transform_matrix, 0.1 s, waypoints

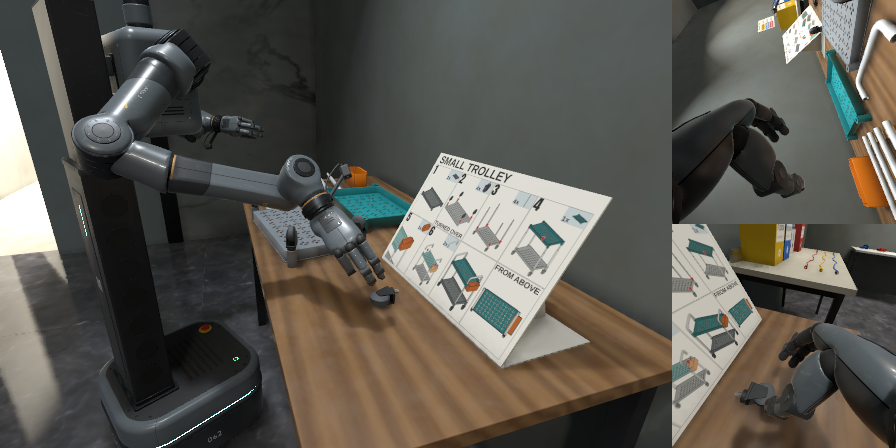R 167 -688 89, 44 -23 -87, -47 -88 0, 56, tips 17 10 124, 27 83 125, 6 83 125, -13 40 67. L 469 163 245, 90 -31 -31, 22 93 -28, 61, tips 17 -8 123, 27 -85 125, 6 -86 125, -13 -40 66. Base. Camera -319 -1105 413, 65 68 -35, 72 -69 0
right matrix: 0.767 -0.470 0.437 0.167 -0.408 -0.883 -0.234 -0.688 0.496 0.001 -0.868 0.089; gripper: 0.056; thumb: 0.017 0.010 0.124; index: 0.027 0.083 0.125; middle: 0.006 0.083 0.125; ring: -0.013 0.040 0.067
left matrix: -0.381 0.219 0.898 0.469 -0.187 0.933 -0.306 0.163 -0.906 -0.285 -0.315 0.245; gripper: 0.061; thumb: 0.017 -0.008 0.123; index: 0.027 -0.085 0.125; middle: 0.006 -0.086 0.125; ring: -0.013 -0.040 0.066
base: 0.000 0.000 0.000

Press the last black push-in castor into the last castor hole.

right matrix: 0.771 -0.467 0.432 0.173 -0.402 -0.884 -0.239 -0.691 0.493 0.011 -0.870 0.081; thumb: 0.017 0.010 0.123; middle: 0.006 0.082 0.125; ring: -0.013 0.040 0.068
left matrix: -0.386 0.216 0.897 0.469 -0.179 0.936 -0.302 0.163 -0.905 -0.277 -0.323 0.245; gripper: 0.062; thumb: 0.017 -0.008 0.124; middle: 0.006 -0.085 0.125
